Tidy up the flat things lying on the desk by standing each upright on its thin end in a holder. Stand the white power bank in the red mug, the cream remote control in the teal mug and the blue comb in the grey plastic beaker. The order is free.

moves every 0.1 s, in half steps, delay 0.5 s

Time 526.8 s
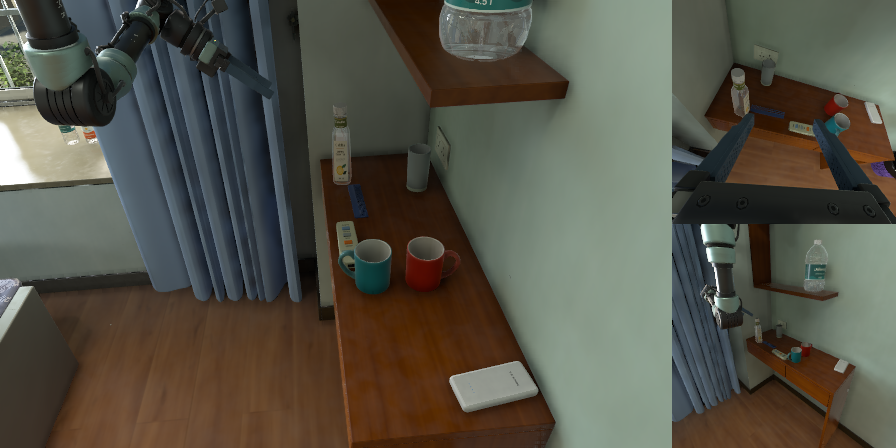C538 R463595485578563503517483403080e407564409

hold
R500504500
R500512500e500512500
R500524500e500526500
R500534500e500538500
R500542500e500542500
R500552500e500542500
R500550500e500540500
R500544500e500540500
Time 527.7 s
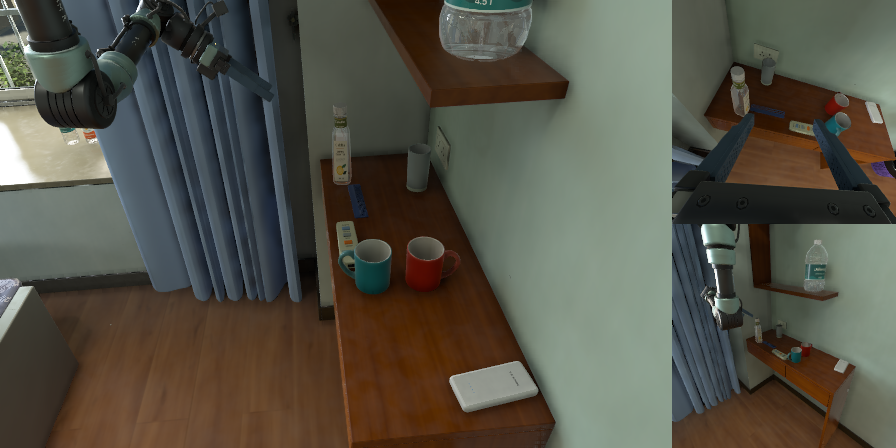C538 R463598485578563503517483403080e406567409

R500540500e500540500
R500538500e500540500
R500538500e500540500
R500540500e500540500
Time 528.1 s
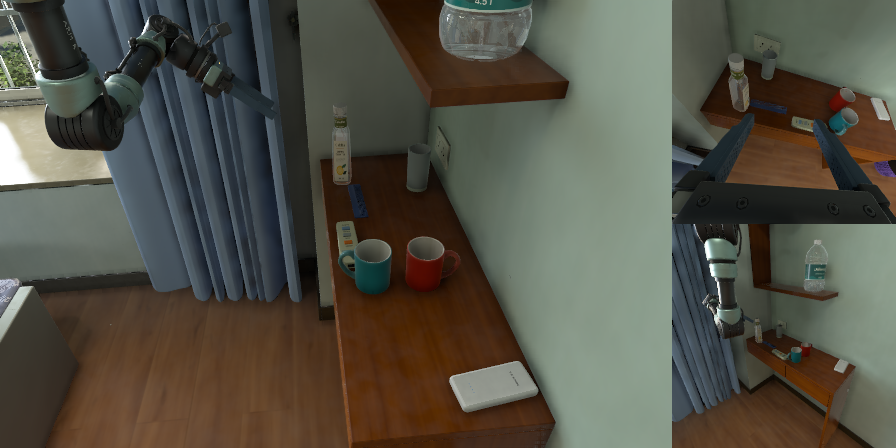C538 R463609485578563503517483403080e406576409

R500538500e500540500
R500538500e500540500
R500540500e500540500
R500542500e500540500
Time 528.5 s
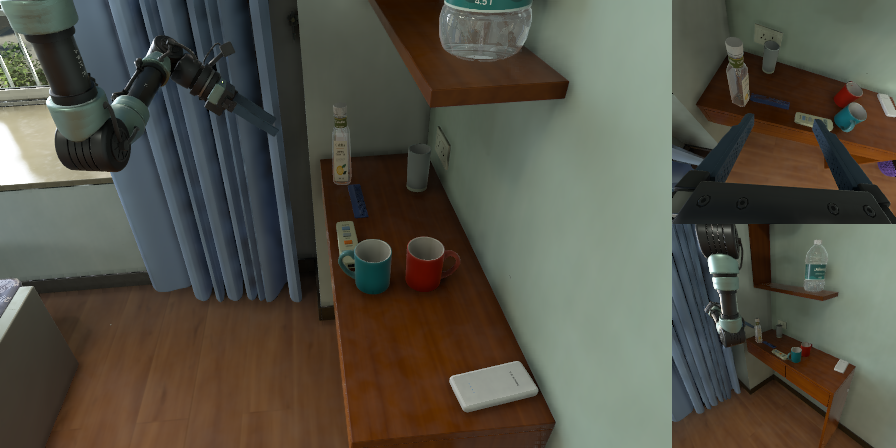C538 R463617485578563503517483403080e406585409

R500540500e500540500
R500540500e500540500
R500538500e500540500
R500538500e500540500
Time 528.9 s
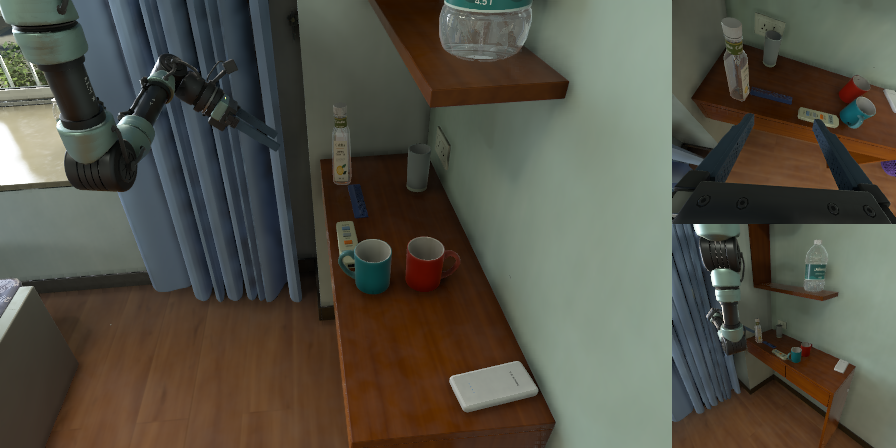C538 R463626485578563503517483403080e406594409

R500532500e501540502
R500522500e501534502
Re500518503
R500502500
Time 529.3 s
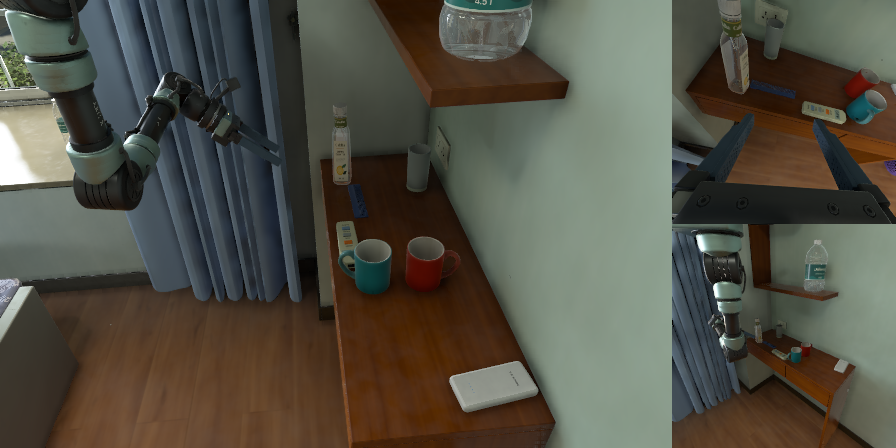C538 R463635485578563503517483403080e406602409

hold
hold
hold
R504504499503504503500
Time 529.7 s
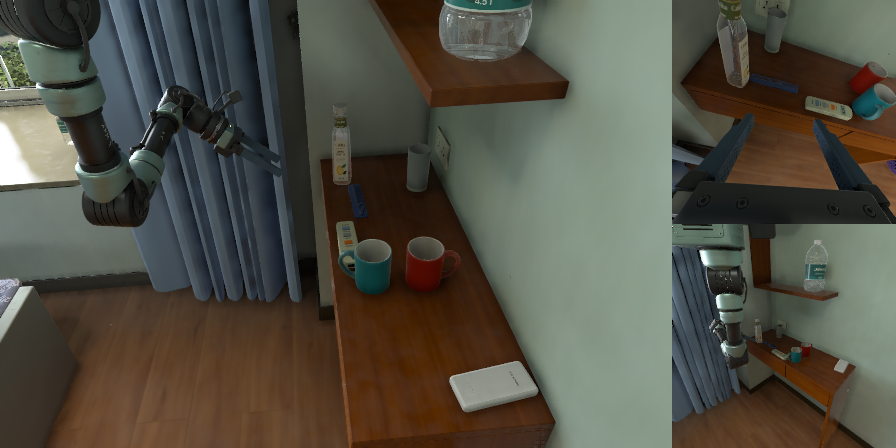C538 R463640485578563503517483403080e407609409

R510506499507508505500
R514508498512514508500
R519508497516518512500
R520510496519520515500
R523512496520524517500
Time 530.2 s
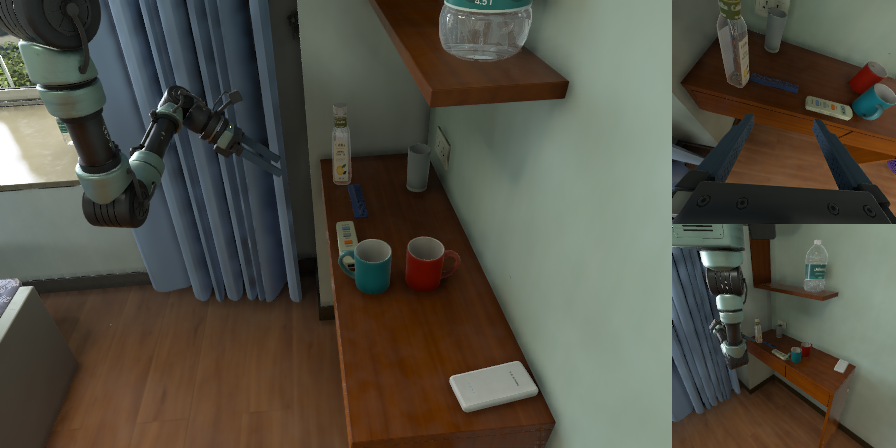C538 R463640485578563503517484403080e407609409

R524514497523524517500
R526514496523524517500
R529514496523524517500
R530516498523522517500
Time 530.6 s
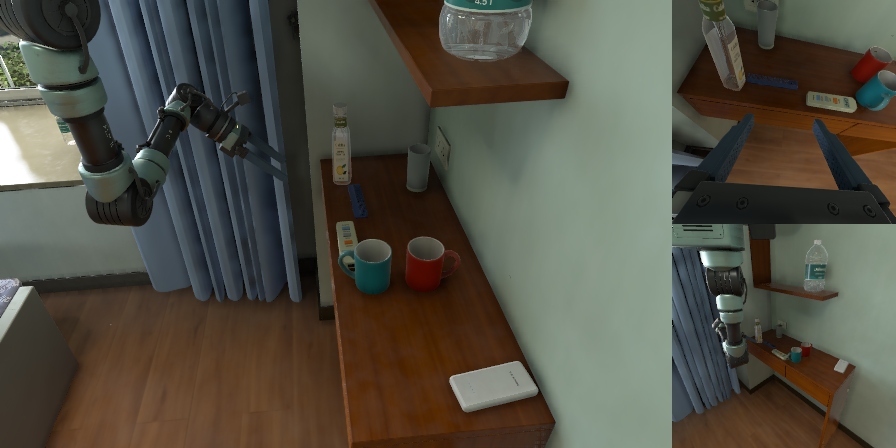C538 R466642484573569501506494400080e408609410

R530516498523522517500
R530516498521522518500
R533514498521522518500
R533514498524522519500
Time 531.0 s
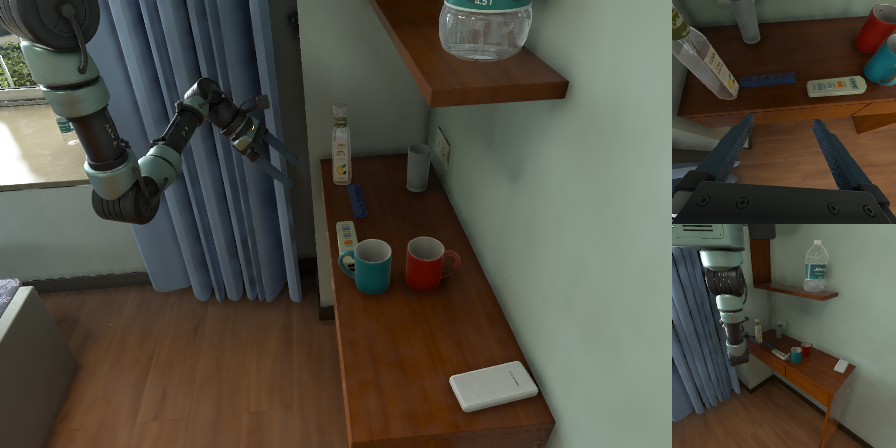C538 R472645483563577500487511401080e410609412

R533516498524522519500
R533516498524522519500
R533516498523522520500
R533514498521522518479
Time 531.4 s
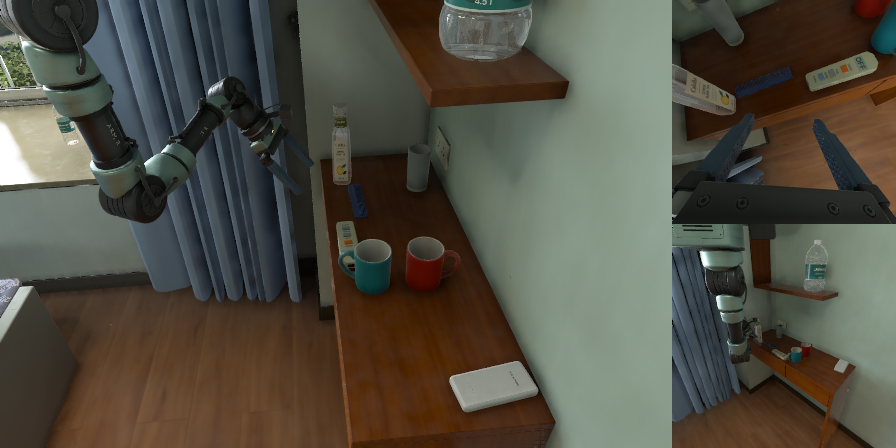C538 R478648483553585504469524408080e413609414

R533516498521520518500
R531516499523520520500
R531514499523522520500
R531514499521522521500
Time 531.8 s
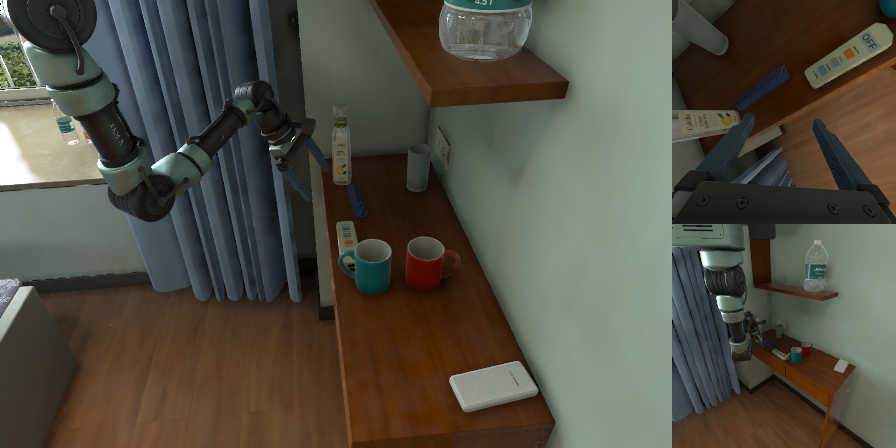C538 R486652482542590513449534421080e417608415

R531516499520520523500
R530516501520520523500
R528514499520520523500
R526514499518522524500
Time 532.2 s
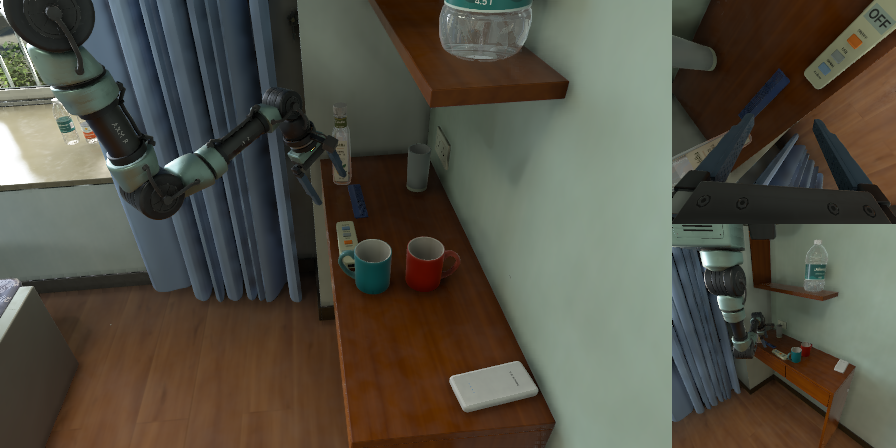C538 R493655482531593522432538437080e421608416

R524516500515522527500
R523516499514522528500
R520516499512520526500
R517516498510522526500
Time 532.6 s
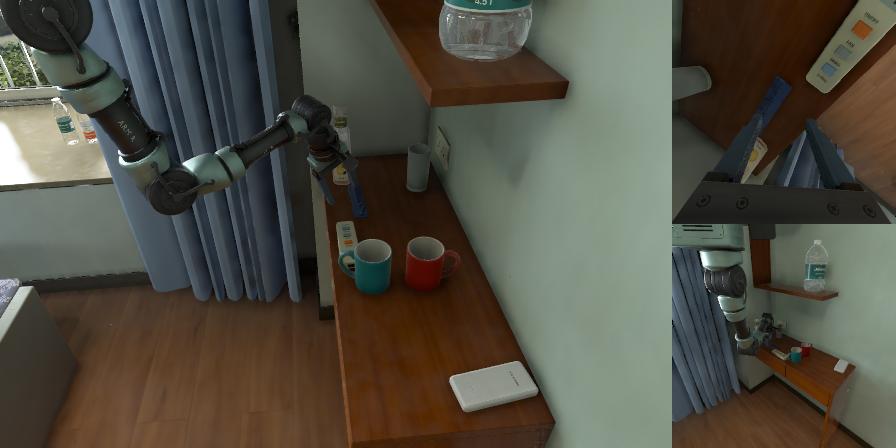C538 R500658482519593533417533454059e427606417

R513518499508520525500
R508518501506518522500
R504518502505514517500
R500518500504508510500
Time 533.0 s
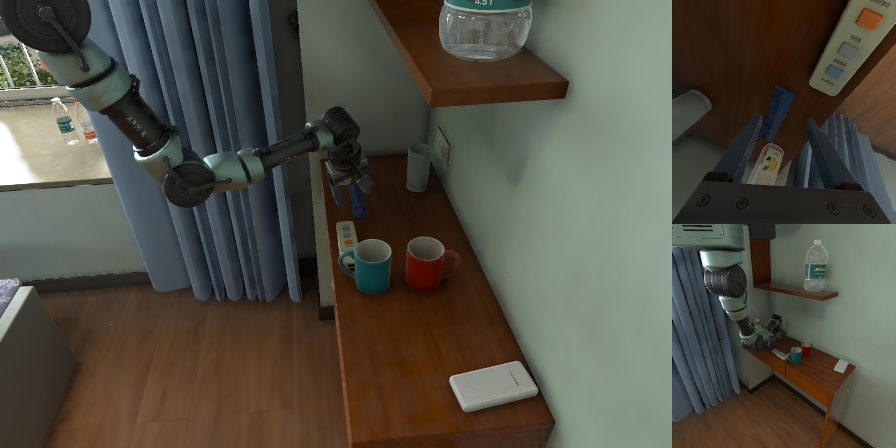C538 R505662482507591541406520473059e435603420

R500512500501504504500
hold
hold
hold
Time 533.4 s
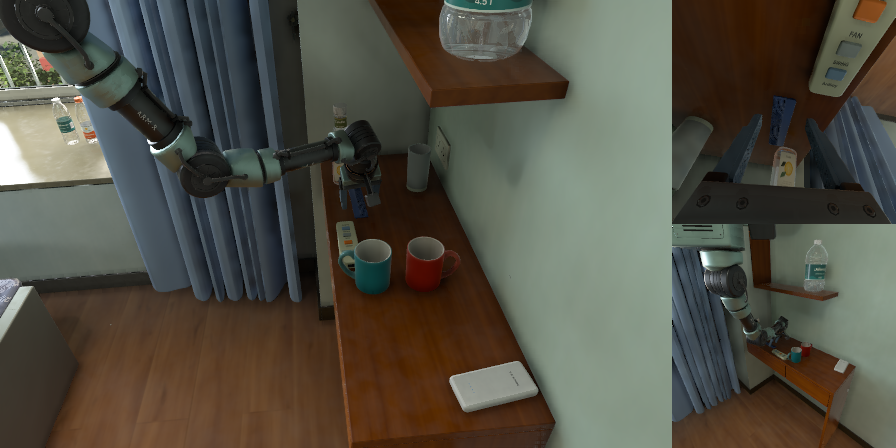C538 R507666482497589546401504487059e441600422

R500502500
R503506500
R504510499
R504512499
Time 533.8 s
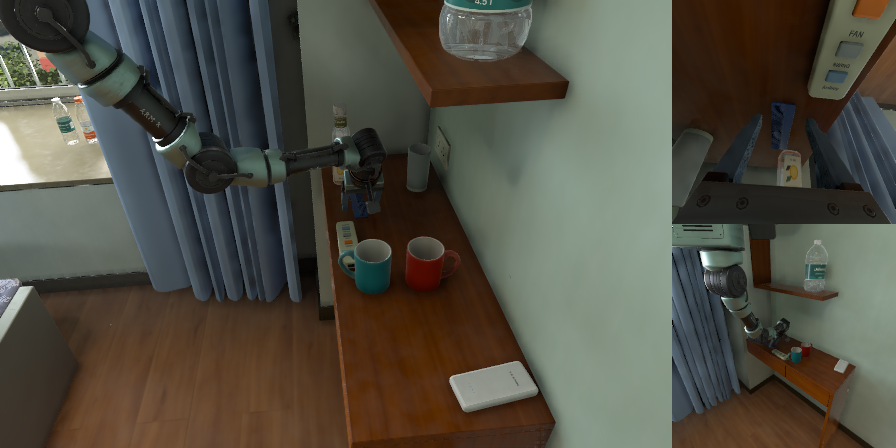C538 R507668482495588547401500490059e442600422

R503512500
R500510500
R500510500
R500508500
R500500500
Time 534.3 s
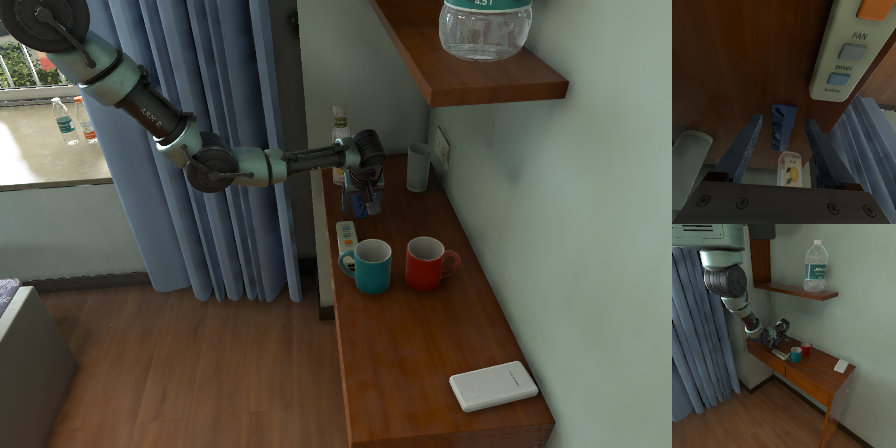C538 R508669482495588547401500490059e443599422

hold
hold
hold
hold
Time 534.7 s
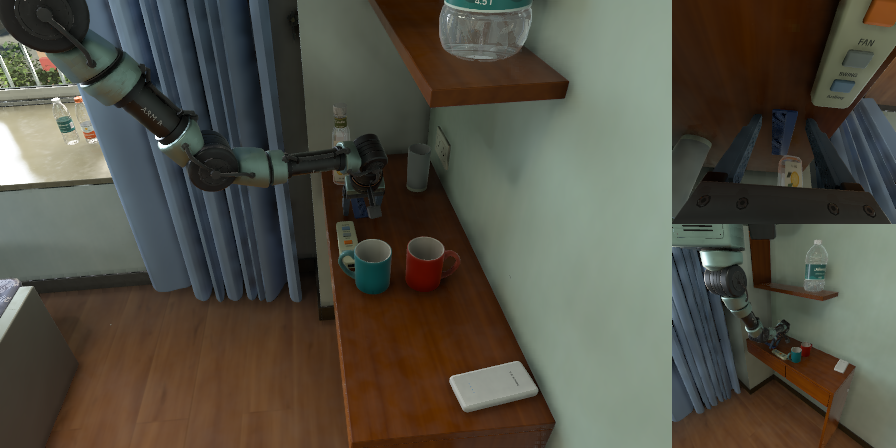C538 R508671482495588548401500490059e444599422

hold
R500500500500500500469
hold
hold
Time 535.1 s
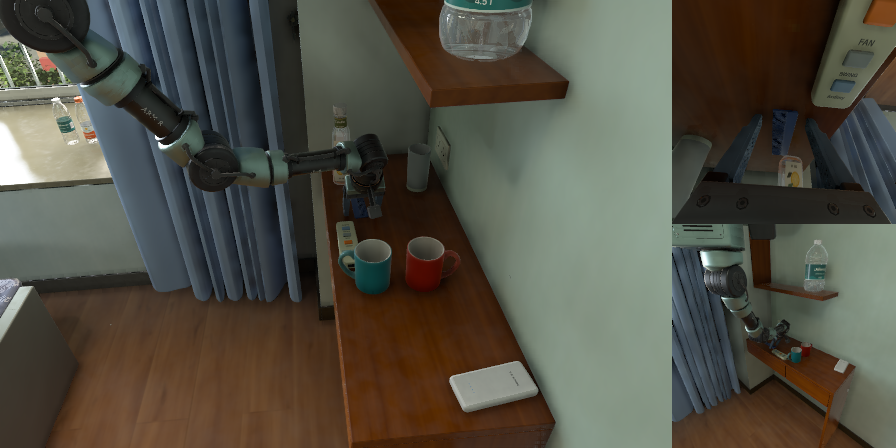C538 R508671482495588547401500490059e443599422

hold
hold
hold
R500500500500500500495
hold
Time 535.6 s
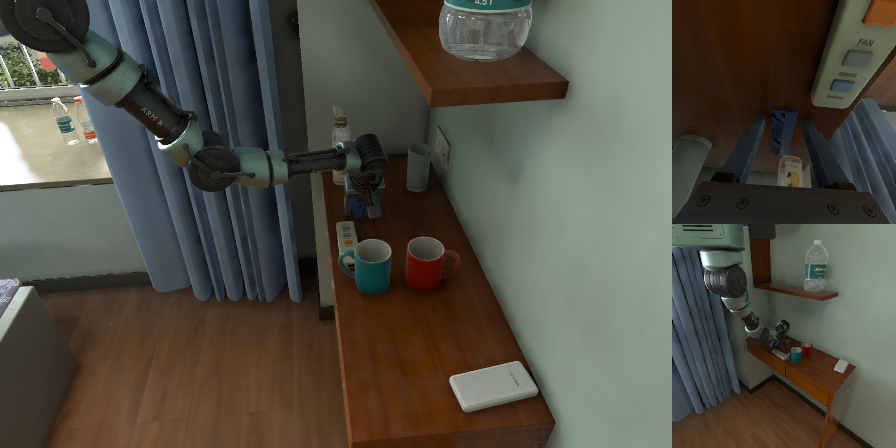C538 R508671482495588547401500490036e443599422

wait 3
R500492500
R500482500
R507476496498496494500
R515474490495490488500
R519472486491484481500
R522472486489480475500
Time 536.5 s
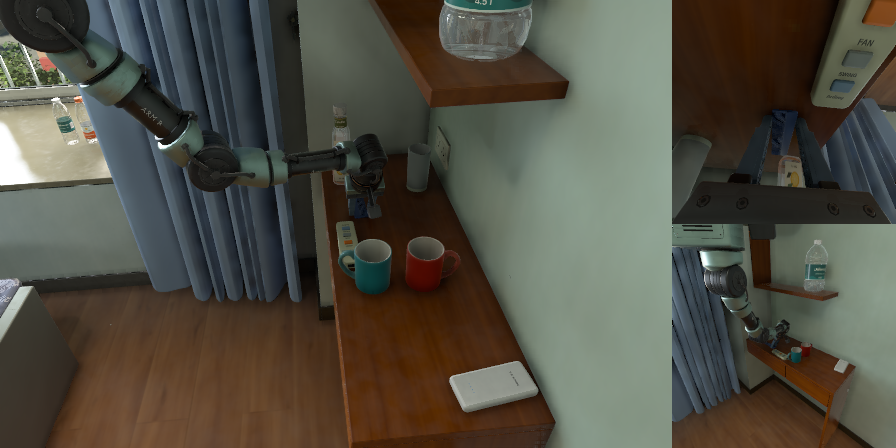C538 R508670482495588547401500490032e443599422

R522470489489478472500
R521468490488478471500
R519466494486480472500
R517466498486480472500
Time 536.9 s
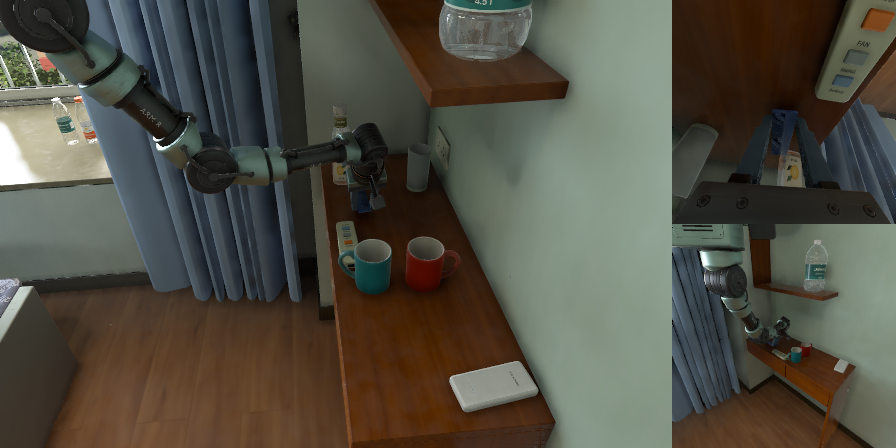C538 R511664480500590544402508483032e442600421

R515466502486480472500
R512464505485480473500
R511464509485480473500
R509464511483480472500
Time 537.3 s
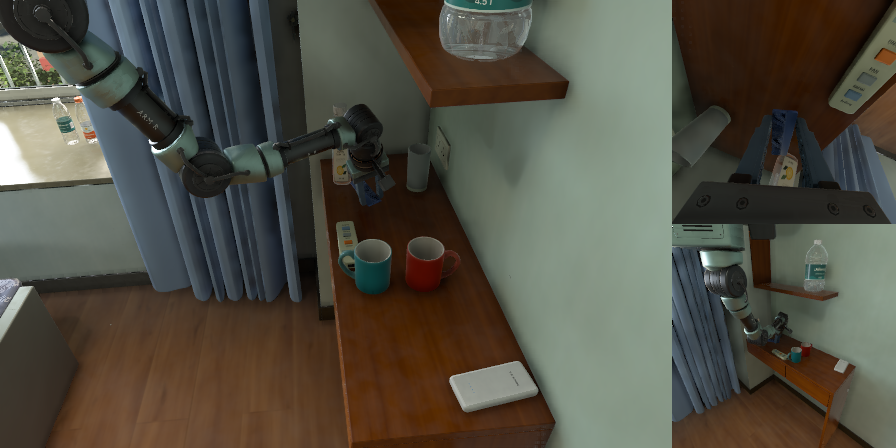C538 R515657478513592536410526466032e440601420

R508464515483478472500
R506462516485478473500
R507462518483480475500
R509462519483480475500
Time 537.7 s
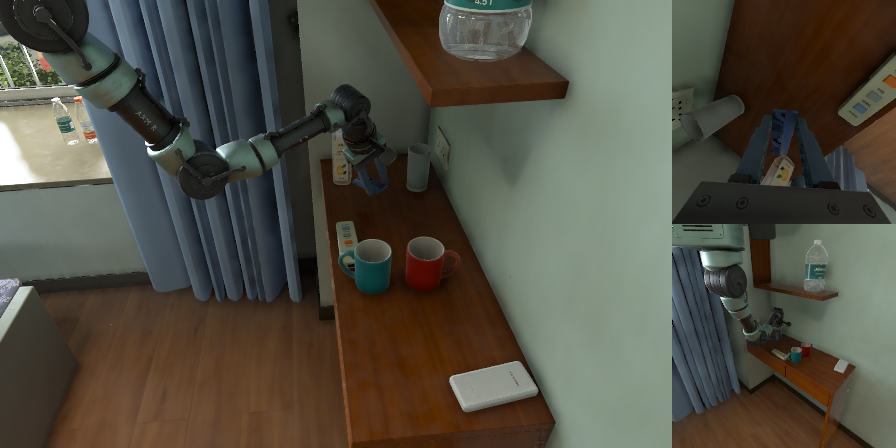C538 R518649479527592528423539449032e438602420

R507462520483480472500
R506462522483480472500
R506462522483480475500
R508462522483480475500
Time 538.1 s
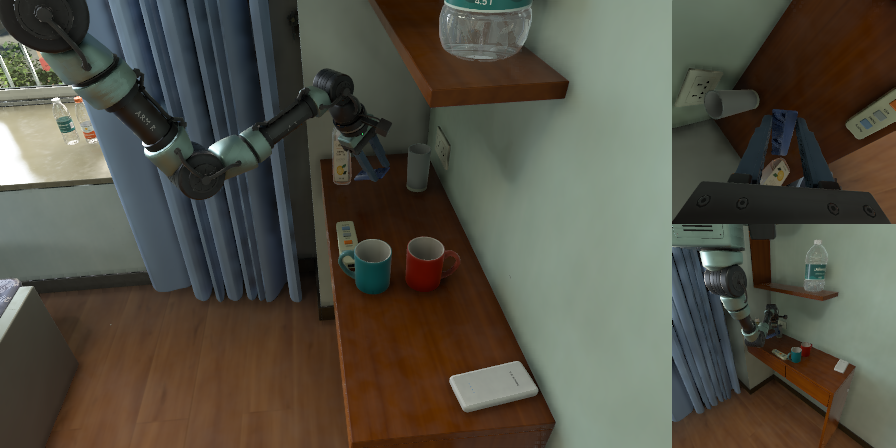C538 R520641482542588522441545432032e436602421

R508462525483480475500
R508462525482478473500
R510464523482478473500
R511464525483480475500
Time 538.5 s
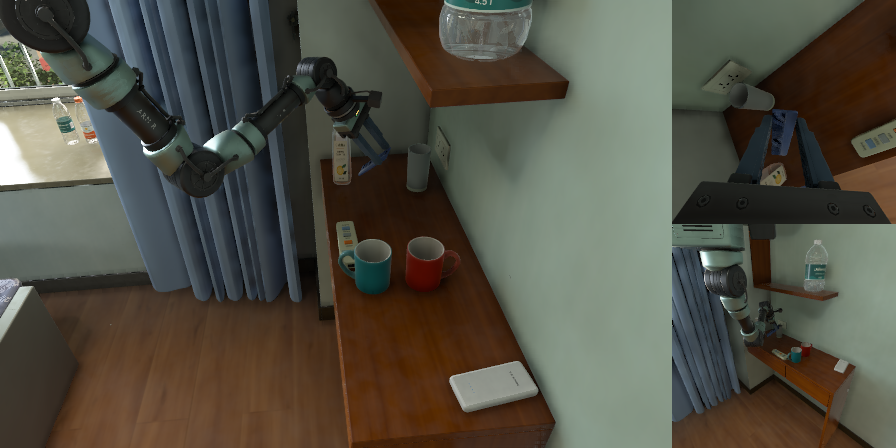C538 R521633487556581519462545419032e436602422

R514464525483480475500
R515466527485478473500
R520468525485478473500e500500506
R522470526483478475500e501498507
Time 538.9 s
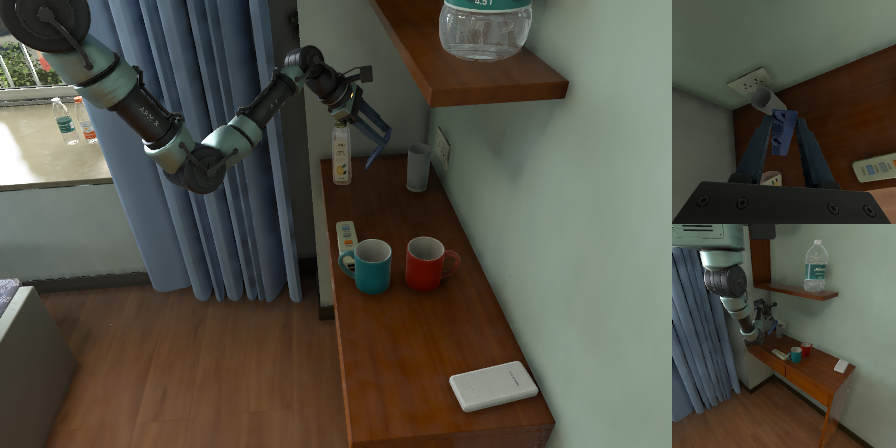C538 R523625492568571518485538409032e436602423

R527472527483478475500
R531474526483478475500
R539480524483478475500
R544482526483480475500
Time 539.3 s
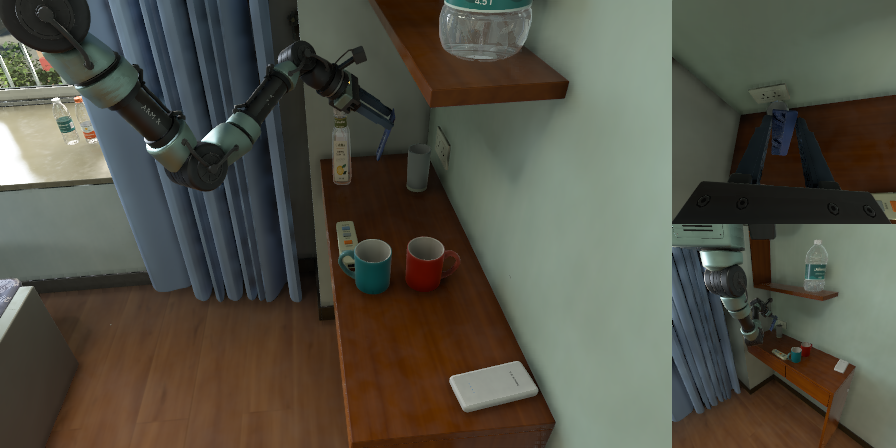C538 R527617498578559522506527404032e437602424

R544490523487482479500
R541498517492488485500
R525502510496494493500
hold
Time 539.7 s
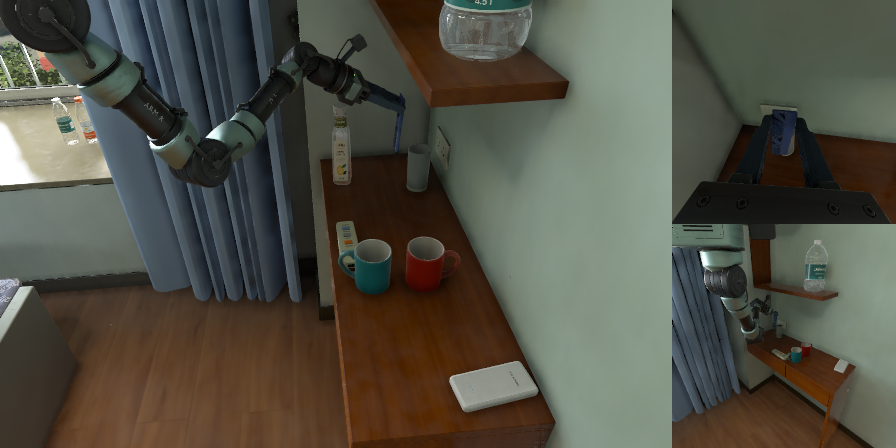C538 R534611503584547528526511404032e439600425

R500500500
hold
R500500500500500500500
R500506500
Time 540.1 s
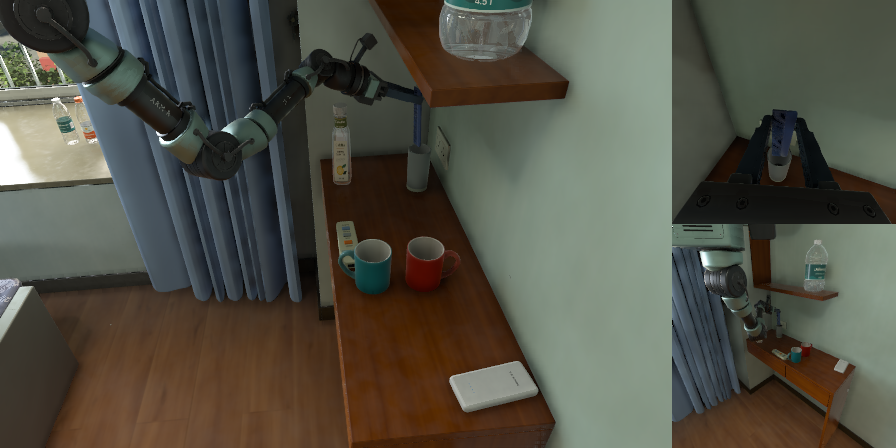C538 R542610507586539533535500407032e444598426

R500516500500500497500
R500528500
R500538500
R497546500
R497554500
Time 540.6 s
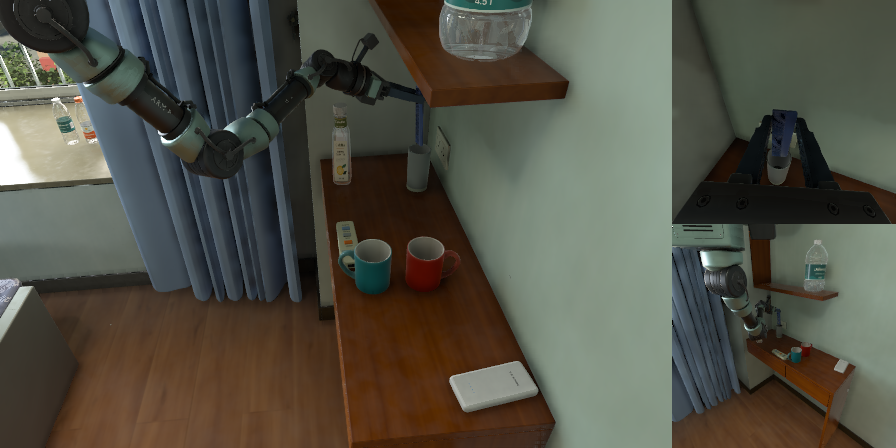C538 R542611507586539533536500407032e444598426

R497556500
R497556500
R499552498
R499546498
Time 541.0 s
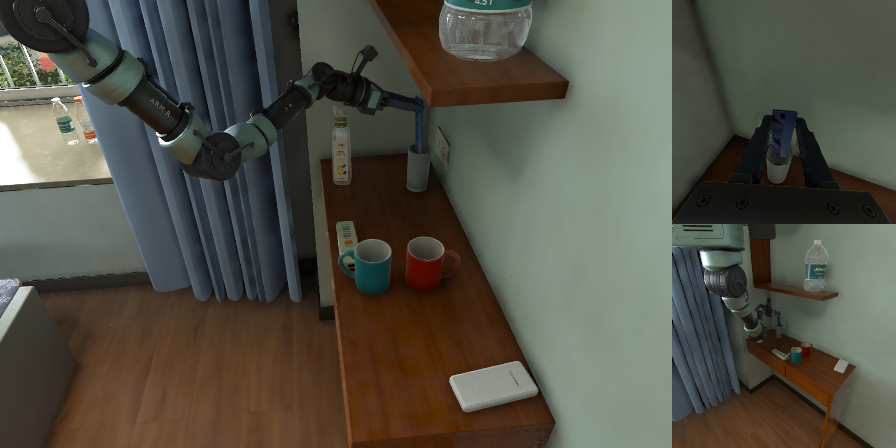C538 R542619507586538533536500407032e442599426

R499538498
R499530498
R498522501
R498516501
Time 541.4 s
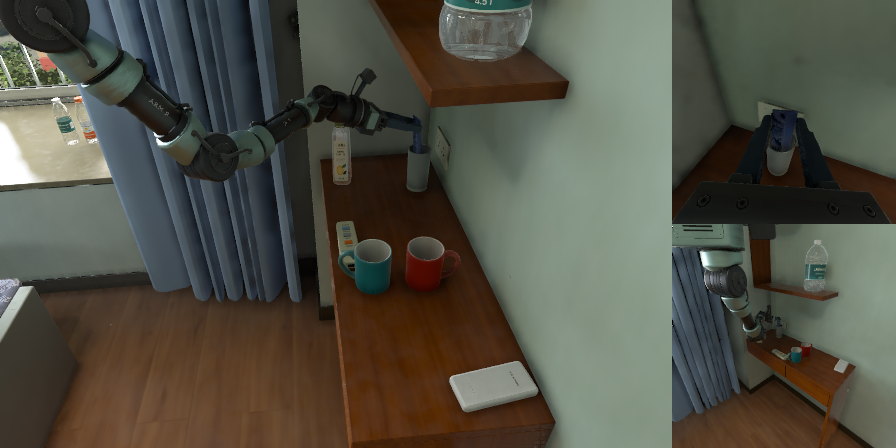C538 R542631507586538533536500407032e441599426

R500512500
R500508500
hold
hold
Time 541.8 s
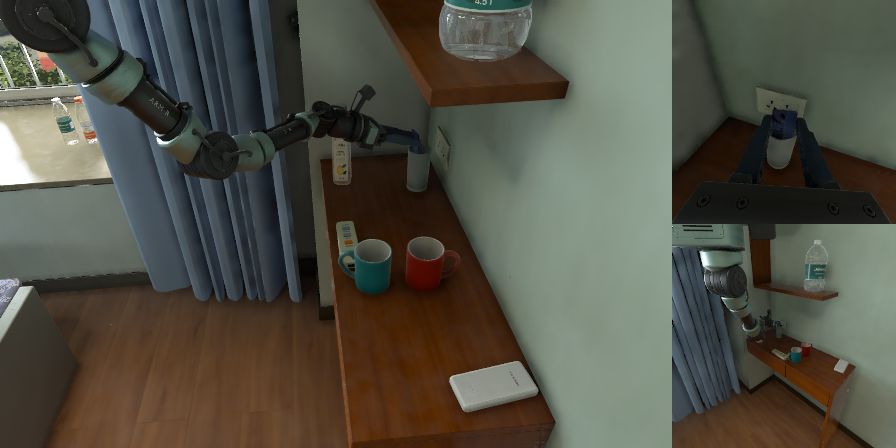C538 R541638507586538533536500407032e442598427

hold
R502500499500500500527
hold
R500500500
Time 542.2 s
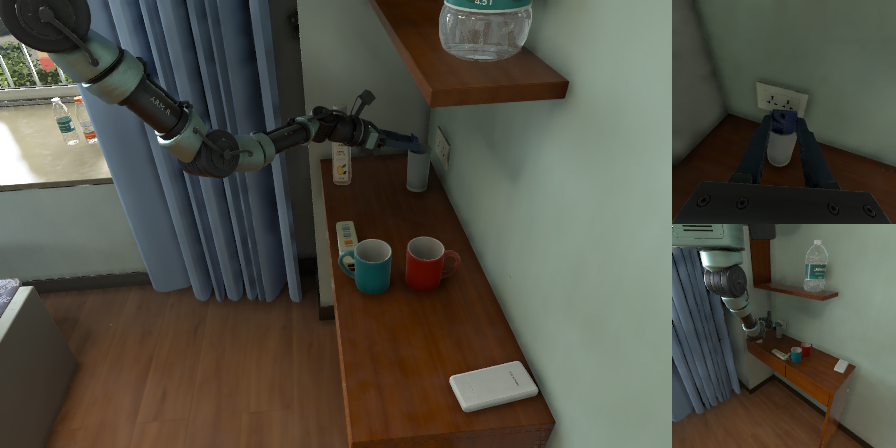C538 R541640507586538533536500407032e442598428

hold
hold
hold
hold
hold
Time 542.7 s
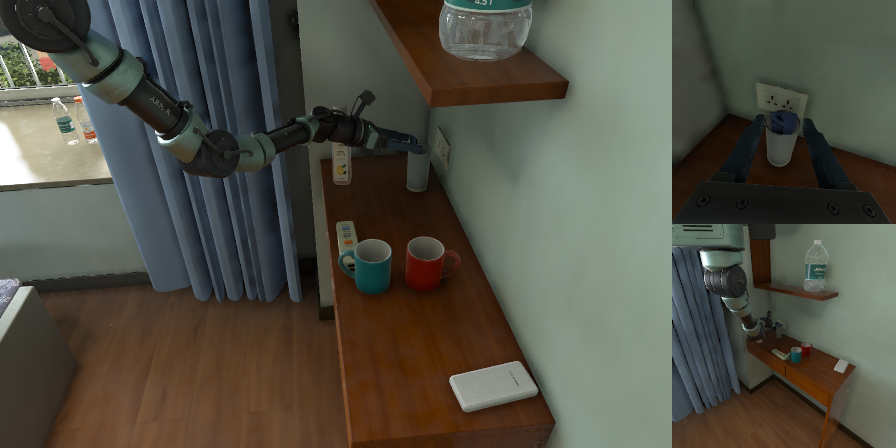C538 R541640507586538533536500407059e442598428

R496492498
R490484495
R483474493
R479464492
R474452488506504500500
R471448488508506503500
R482466492
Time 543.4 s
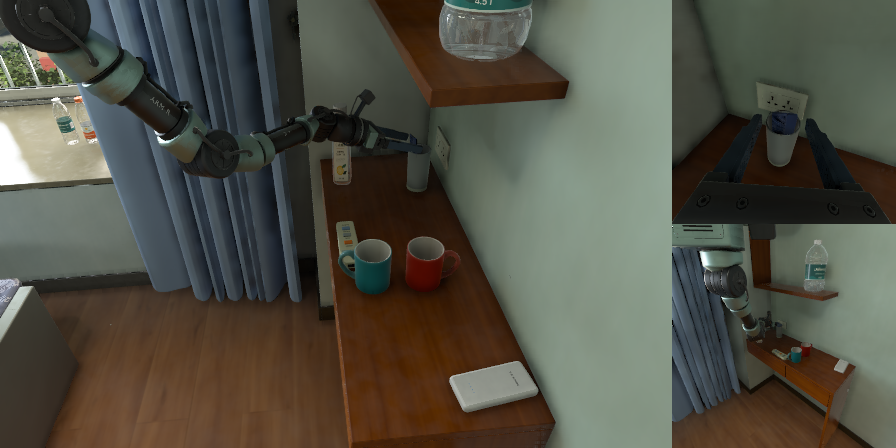C538 R541638507586538533536500407059e441599426

R496490495502502499500
R502500499
hold
hold
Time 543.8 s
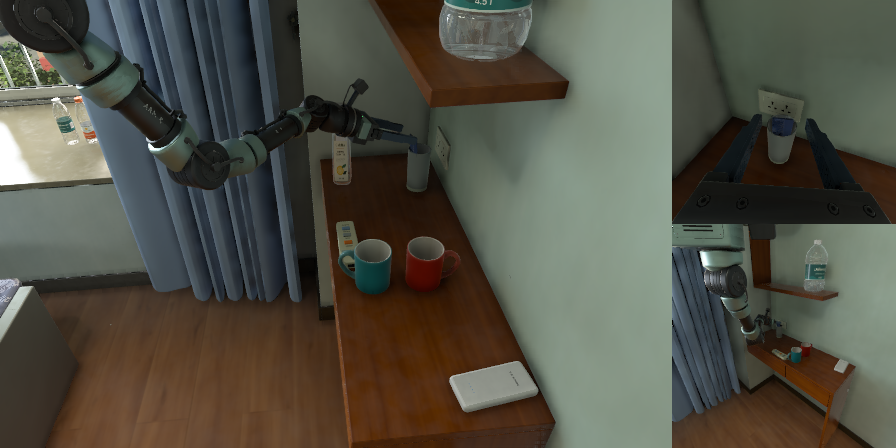C538 R535630505587538533534502406059e436602423

hold
R494484487508508503500
R485470471518518505500
R484470461524522509500
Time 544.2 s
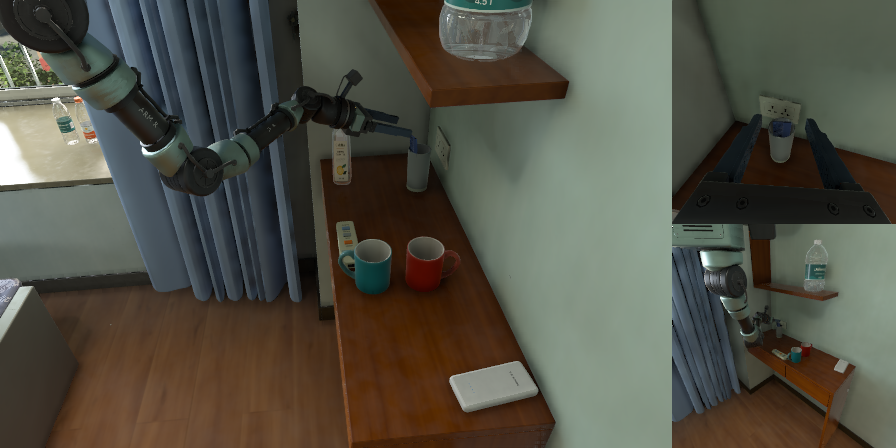C538 R534627504587538532533504406059e435603422

R490478455526524509500
R495486449526526509500
R497490444526526509500
R498494440528526508500
R501498438528526508500
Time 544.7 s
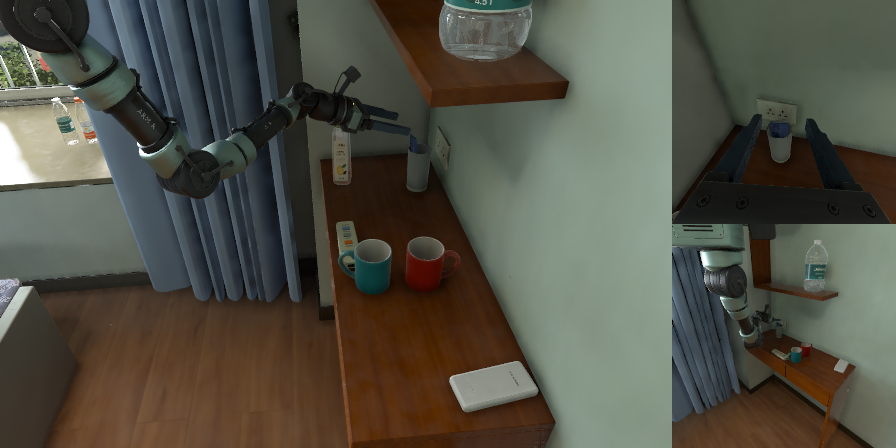C538 R532623500588538528525513404059e431604420

R503502436526526509500
R505504432526526509500
R505508432526526509500
R506510431526526509500
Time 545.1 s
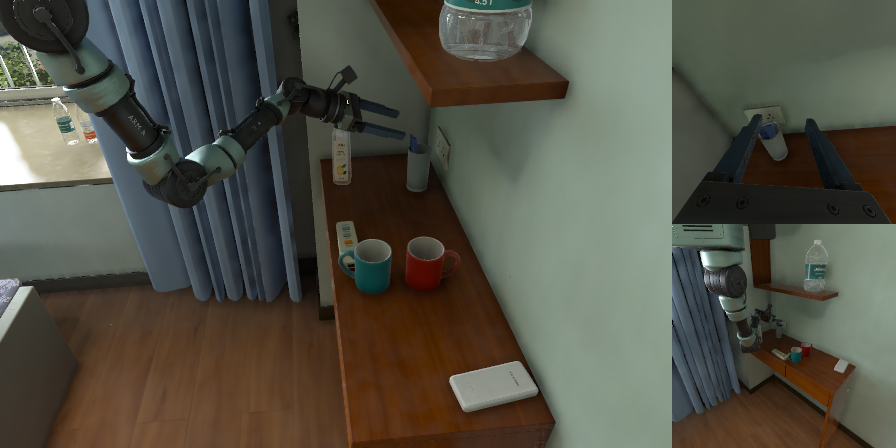C538 R531619488590539519505534406059e426606417

R508512430526526509500
R506514428526526509500
R508512427525526507500
R508516427525524507500
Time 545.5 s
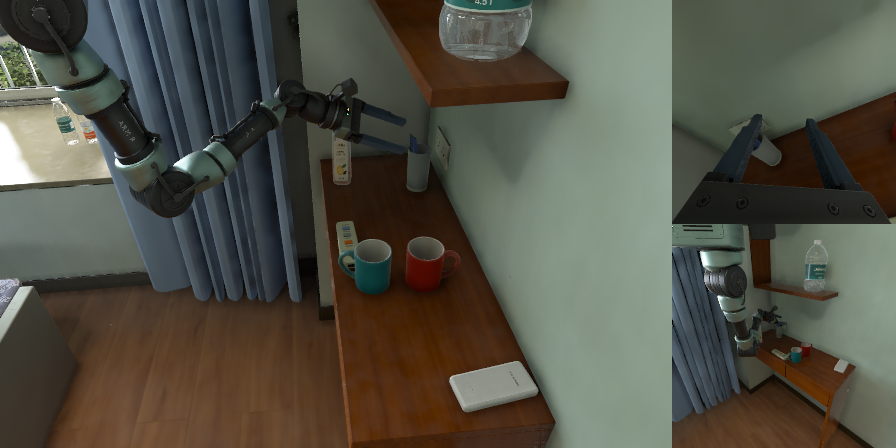C538 R531620474590542510485553416059e422608414

R509516426528524508500
R509518426528526508500
R511518427526526509500
R509520426526526509500
